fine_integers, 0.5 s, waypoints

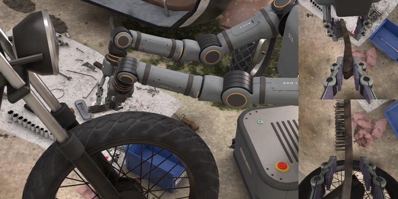R 723 -147 423, 30 30 -90, -94 -5 -33, 45. L 710 -75 468, 23 -40 -89, -97 2 -26, 16. Camera 784 1182 1576, -12 -74 -66, -99 17 -1
72331,-14739,42345,-20094,18071,-283,4499,70970,-7512,46812,20036,-21663,6980,1590

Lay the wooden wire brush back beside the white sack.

72543,-13675,41349,-20058,18020,-294,497,70995,-7521,46860,20020,-21646,7030,25
